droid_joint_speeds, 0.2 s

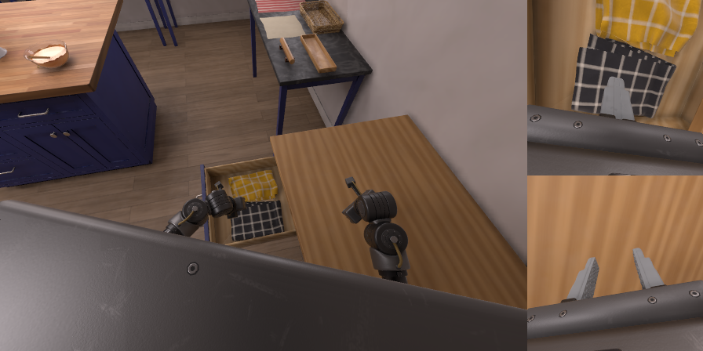R joints -4 10 -13 115 -4 -88 -32, 441 -248 931, 37 -6 -93, 71 -62 33, 50. L joints -4 16 -25 95 -24 -63 75, 398 181 801, 31 -12 -94, 35 -91 24, 0. Torso joints 945. Base. Head 12 60. Camera 115 14 1623, 49 10 -87, 20 -98 0

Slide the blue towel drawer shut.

[0.00, 0.00, 0.00, 0.00, 0.00, 0.00, 0.00, 0.54, -0.51, 0.28, 0.61, 0.45, -0.60, 0.57, 0.24, 1.00, 0.001, 0.000, 0.000, 0.00, 0.00, 0.00]
